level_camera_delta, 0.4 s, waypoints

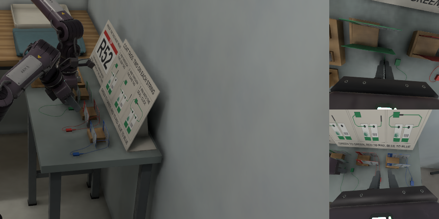R -188 935 1594, 51 82 27, 47 0 -88, 21. L -244 1035 1793, 0 100 0, 38 0 -92, 3. Base. Camera 1050, 6 50 87, 99 -12 0

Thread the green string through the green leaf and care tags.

R500500500 L513476501500509500502 B500500500
